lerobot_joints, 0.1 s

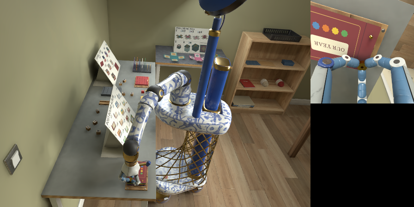R joints -63 76 27 44 -29 65 -1, 247 605 38, 0 -1 -100, 9 100 -1, 14, tips 0 -15 132, 13 7 132, -13 7 132. Torso joints 593. Base. Camera 67 1292 1060, 10 -80 -59, -98 -17 7
{"j1.pos": -63.1, "j2.pos": 76.2, "j3.pos": 26.7, "j4.pos": 44.5, "j5.pos": -28.9, "j6.pos": 64.6, "j7.pos": -1.3, "grip.pos": 10, "thumb_x.pos": 0.0, "thumb_y.pos": -15.5, "thumb_z.pos": 131.8, "index_x.pos": 12.9, "index_y.pos": 6.9, "index_z.pos": 131.7, "middle_x.pos": -12.8, "middle_y.pos": 6.8, "middle_z.pos": 131.7, "t1.pos": 593.4, "forward.pos": 0.0, "left.pos": 0.0, "turn_left.pos": 0.0}

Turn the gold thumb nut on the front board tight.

{"j1.pos": -64.9, "j2.pos": 76.0, "j3.pos": 22.1, "j4.pos": 43.4, "j5.pos": -23.8, "j6.pos": 64.6, "j7.pos": 24.2, "grip.pos": 0, "thumb_x.pos": 0.0, "thumb_y.pos": -9.1, "thumb_z.pos": 128.0, "index_x.pos": 3.0, "index_y.pos": 2.1, "index_z.pos": 125.2, "middle_x.pos": -3.4, "middle_y.pos": 1.2, "middle_z.pos": 125.5, "t1.pos": 593.5, "forward.pos": 0.0, "left.pos": 0.0, "turn_left.pos": 0.0}
